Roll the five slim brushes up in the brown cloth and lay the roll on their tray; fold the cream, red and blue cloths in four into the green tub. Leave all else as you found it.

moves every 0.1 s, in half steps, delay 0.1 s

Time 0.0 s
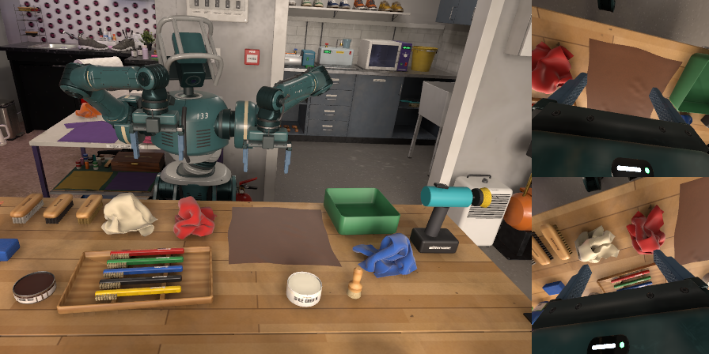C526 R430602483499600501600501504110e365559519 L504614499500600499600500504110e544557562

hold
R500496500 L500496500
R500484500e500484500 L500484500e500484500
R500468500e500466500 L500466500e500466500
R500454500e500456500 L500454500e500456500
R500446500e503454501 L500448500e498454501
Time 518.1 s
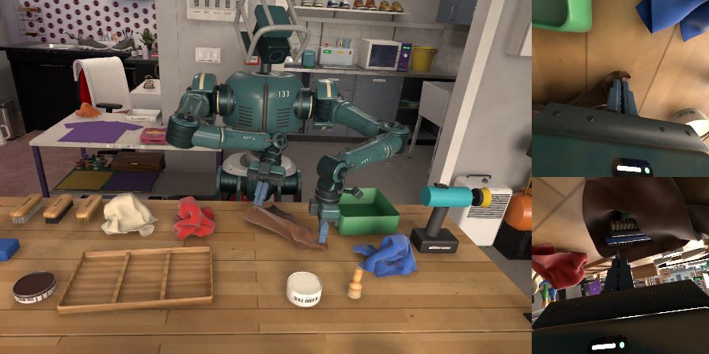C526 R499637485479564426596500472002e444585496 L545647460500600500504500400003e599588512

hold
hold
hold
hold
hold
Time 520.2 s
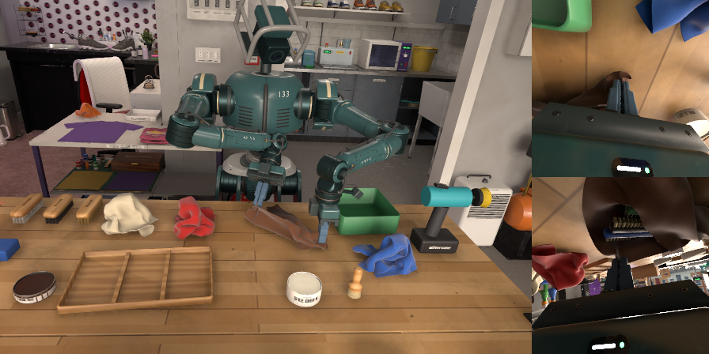C526 R499637486479564427596500472002e444585496 L545647460500600500504500400003e599588512

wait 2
R501502502498500501500e506492499
R502504504496502502500e515490500
R502504505495502502500e520490500
R502506505495502502500e520490500
R502508505495502502500e522490501
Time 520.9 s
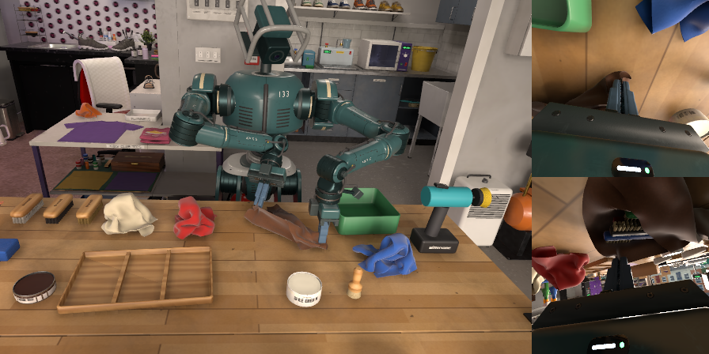C526 R500638486478562425596500471002e446583496 L545647460500600500504500400003e599588512

R502508505495504502500e524488500
R503506507494502501500e525488502
R502506505494502501500e521492502
R500506504495502502500e518494501
R502506504e516492502 Le500500500
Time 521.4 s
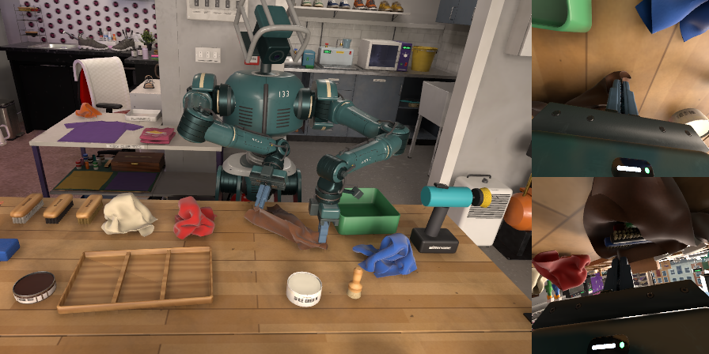C526 R500640488475557422595499469002e453580496 L545647460500600500504500400003e599588512

Re509494500
R501500502500502500500
R498500501
hold
hold
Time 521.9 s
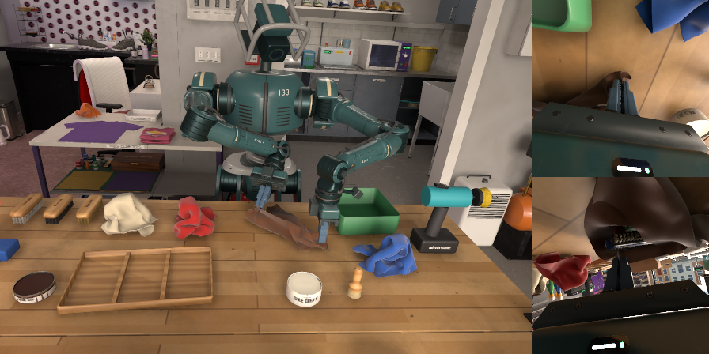C526 R501641488474556421595499468002e455580497 L545647460500600500504500400003e598587512

hold
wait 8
R502502504e504492500
R502502505e512486501
R505502507e517488504
R506504508e517490504
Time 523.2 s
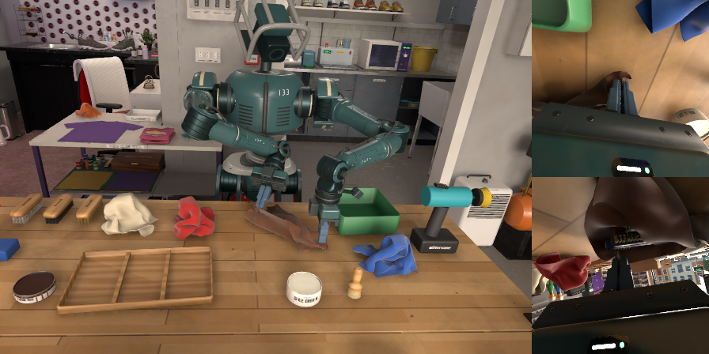C526 R501641489474556421595499469002e456578497 L545647460500600500504500400003e598587512

R505504507e514488503
R502502505500500500510e515488504
R502502505500500500508
R502500505500500500514
hold
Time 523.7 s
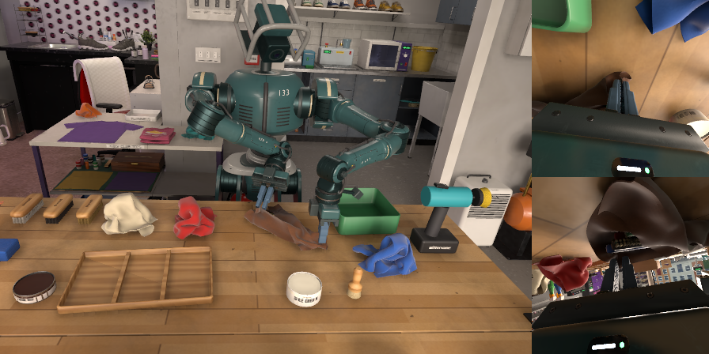C526 R502642490474556421595500469010e460576498 L545648460500600500504500400003e598587512

hold
hold
hold
hold
hold
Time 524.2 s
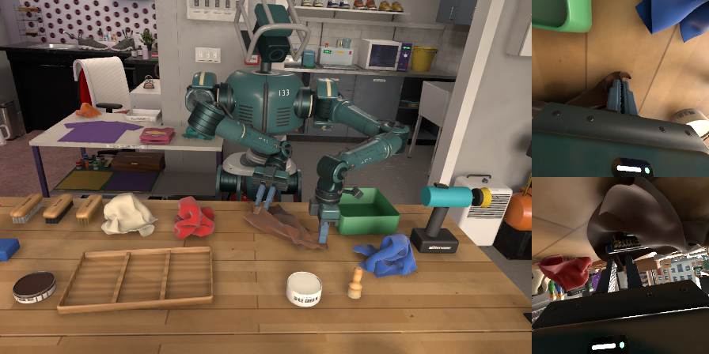C526 R502642491474556421595499469019e460576498 L545647460500600500504500400003e598587512

R502496505e504490500
R506490513500500500503e515482504
R505486517e515476504
R505484517e516478506
R506484515
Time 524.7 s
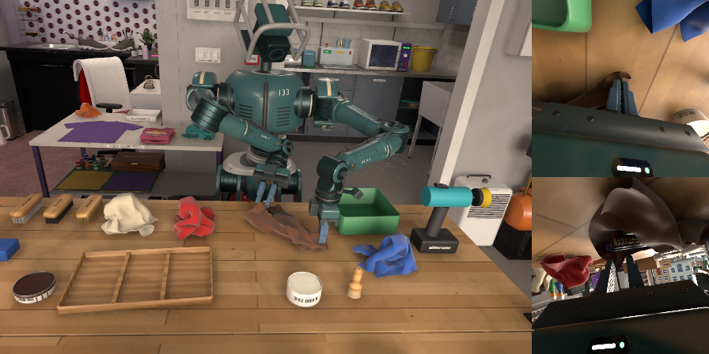C526 R503640492474556421595499469022e463573498 L545647460500600500504500400003e598587512

R505486511502500499504
R500486504503498501500e499484503
R498486501504496500500e492474501
R496488500511494500500e483472501
R495488498515492500504e471468498
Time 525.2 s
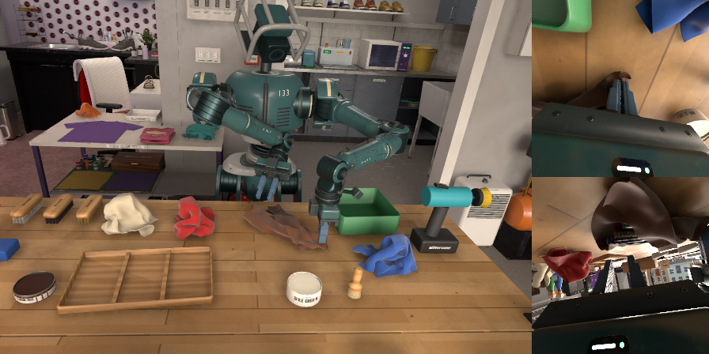C526 R504636495476557422595500470026e464568499 L545647460500600500504500400003e598587512

R493488499520488500500e462470499
R491488500522484499500e448474496
R491488500524484500500e439478496
R488488499527484501503e436484498
R488488499529482501500e430486500
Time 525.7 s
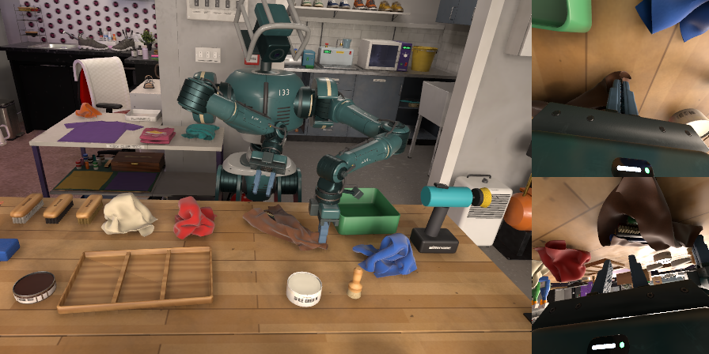C526 R501632495484571431598505482030e452560498 L545647460500600500504500400003e598587512

R488490499530480500500e427486504
R488490499530480500500
R490490498529482501504
R491490500528482499500
R491492500528482499500
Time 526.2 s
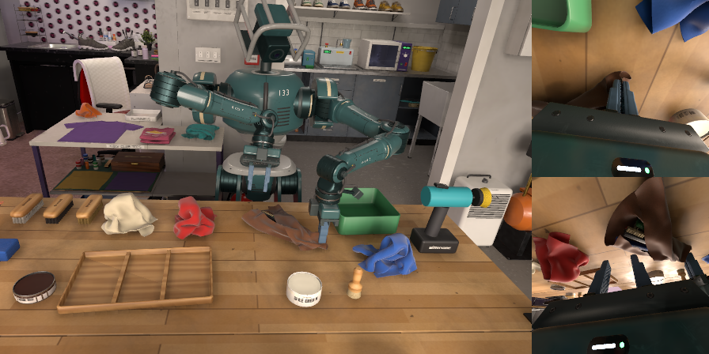C526 R498629495495587452600507502037e433558499 L545647460500600500504500400003e598587512

R490492498524484500500
R491494500520486500504
R494494501517490499500
R496496500513492501500
R497498499
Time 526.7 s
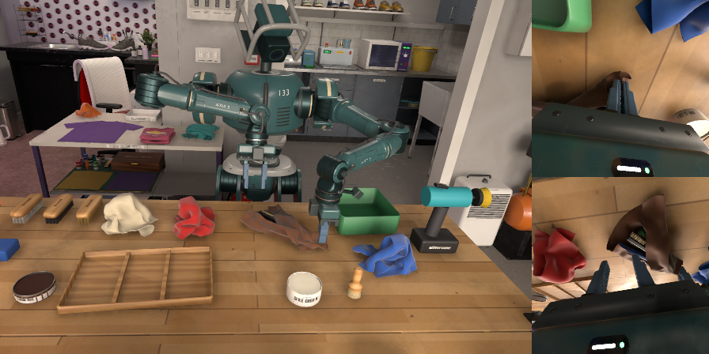C526 R496627495501596471598504518041e422559501 L545647460500600500504500400003e598587512

hold
R500500500500500500500
hold
hold
R509506505504498500500
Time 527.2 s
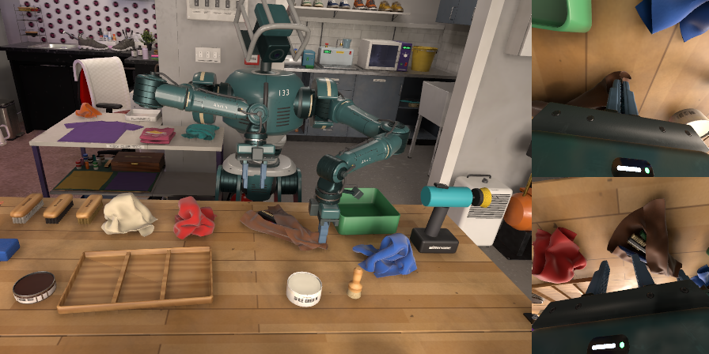C526 R496627495501597474598504520041e421560501 L545647460500600500504500400003e598587512

R516514511507496501500
R523520514510494502500
R527522517512492501500
R531524521513490501500
R533526520514490503503
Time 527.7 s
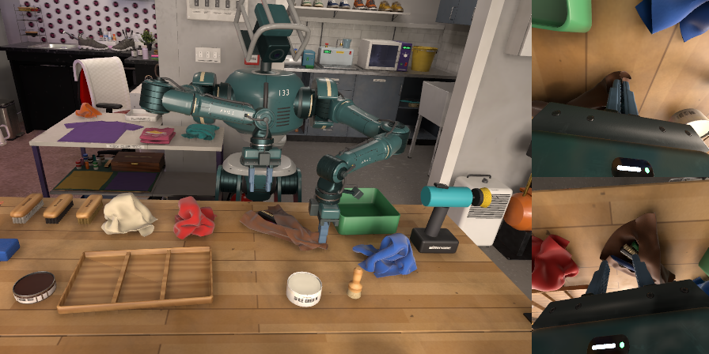C526 R501631498501598482597504526041e426563499 L545647460500600500504500400003e598587512

R533526520514490503500
R533526520513492501500e534516492
R531524521513492501500
R530522518512492501500
R523518514511494500500
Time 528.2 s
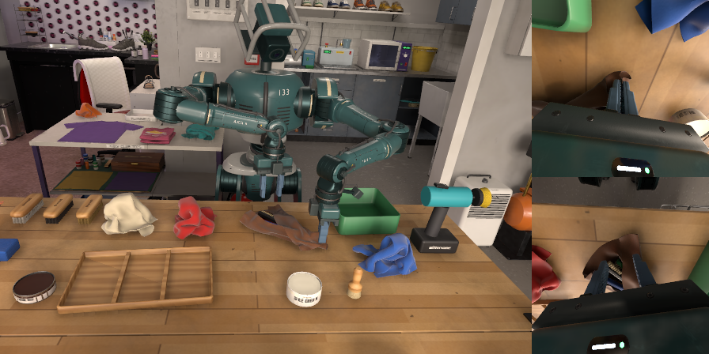C526 R510638504500600495594502534044e436568497 L545647460500600500504500400003e598587512

R517514510509494500500
hold
R503502503
hold
hold
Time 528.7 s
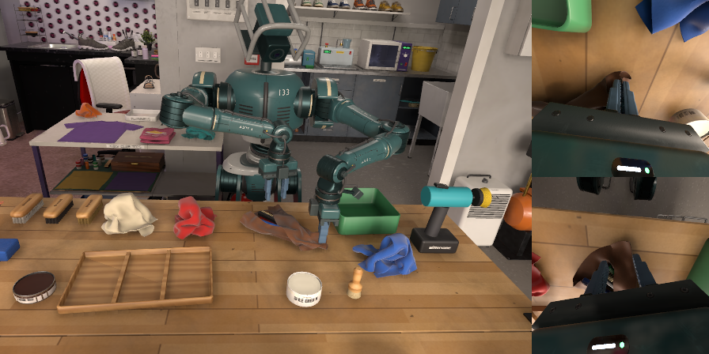C526 R513641506500600500593500537044e440571496 L545647460500600500504500400003e598587512

hold
hold
hold
hold
hold
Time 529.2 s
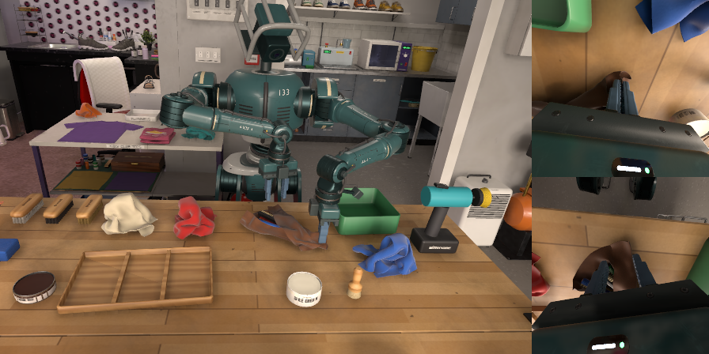C526 R513641506500600500593500537044e440571496 L545647460500600500504500400003e598587512

hold
hold
hold
hold
hold
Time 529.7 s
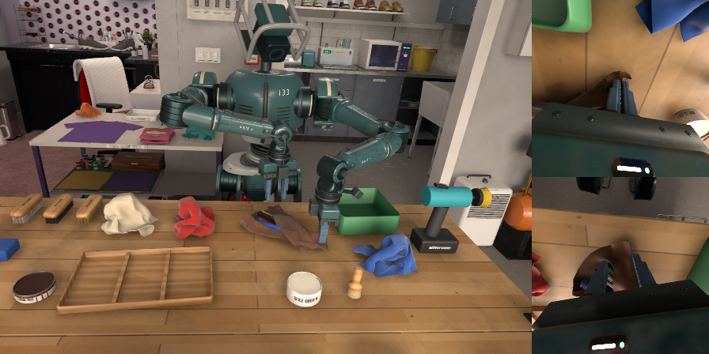C526 R513641506500600500593500537044e440571496 L545647460500600500504500400003e598587512

hold
hold
R501506502500502500500
R504514505500502500497
R505520507500502500500
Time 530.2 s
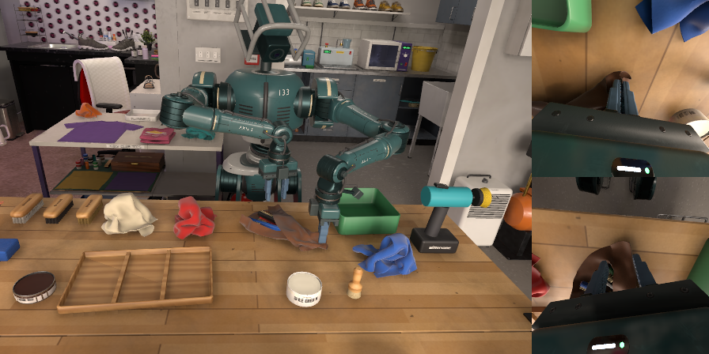C526 R514641506500600500593500536042e440571496 L545647460500600500504500400003e598587512

R506524508
R506526508500502500500
R506526508500504500500
R504522505
R503520503500502500497
